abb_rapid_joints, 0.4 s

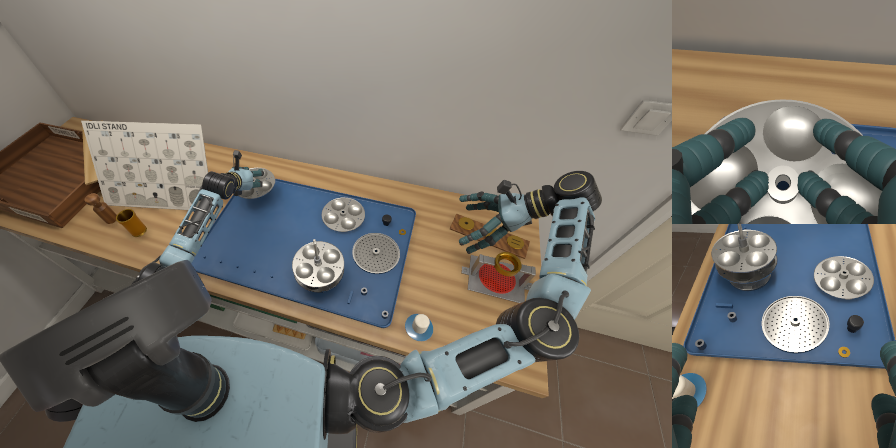R joints 93 74 -82 51 134 -105 -2, 473 -470 256, 13 75 -65, 98 -17 0, 112, tips 19 -66 131, 19 66 131, -19 66 131, -19 -66 131. L joints 52 9 -27 56 19 -50 100, 771 163 108, 79 -12 -60, -16 -99 0, 34, tips 19 25 131, 19 -25 131, -19 -16 130, -19 16 130. Torso joints 680. Base. Camera -13 -201 892, 60 6 -80, 6 -100 -4
T_ROB_R: MoveAbsJ [92.9,73.6,-82.2,51.0,134.4,-105.5,-1.7], vmax, fine, tool0;
T_ROB_R: g_MoveTo 111.7;
T_ROB_R: Set_thumb [18.6,-65.9,131.2];
T_ROB_R: Set_index [18.6,65.7,131.2];
T_ROB_R: Set_middle [-18.6,65.7,131.2];
T_ROB_R: Set_ring [-18.6,-65.7,131.2];
T_ROB_L: MoveAbsJ [52.2,9.1,-26.7,56.4,18.6,-49.9,99.9], vmax, fine, tool0;
T_ROB_L: g_MoveTo 33.8;
T_ROB_L: Set_thumb [18.6,25.0,131.0];
T_ROB_L: Set_index [18.6,-25.0,131.4];
T_ROB_L: Set_middle [-18.6,-16.3,130.2];
T_ROB_L: Set_ring [-18.6,15.6,129.9];
Set_torso [679.8];
Set_base [0.0,0.0,0.0];

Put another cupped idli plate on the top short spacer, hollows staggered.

T_ROB_L: MoveAbsJ [49.5,14.2,-24.9,81.5,35.2,-68.4,87.8], vmax, fine, tool0;
T_ROB_L: g_MoveTo 34.1;
T_ROB_L: Set_thumb [18.6,25.5,131.0];
T_ROB_L: Set_index [18.6,-25.0,131.3];
T_ROB_L: Set_middle [-18.6,-0.1,123.4];
T_ROB_L: Set_ring [-18.6,0.0,123.3];
Set_base [-0.1,-0.2,0.0];
